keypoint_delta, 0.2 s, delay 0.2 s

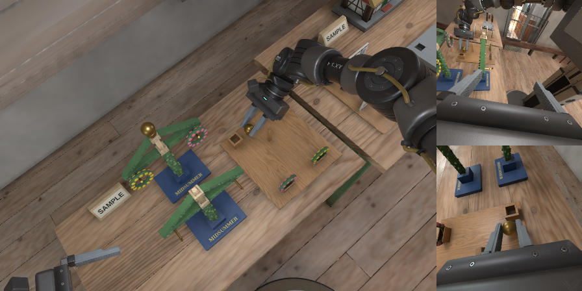R -17 800 415, -56 70 -44, -62 0 78, 28. L -244 556 1, 86 40 31, 38 -10 -92, 110. Base. Camera 1594, -12 90 41, 99 13 0

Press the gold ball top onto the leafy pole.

R474419449483500520516500478 L500500499 B500500500
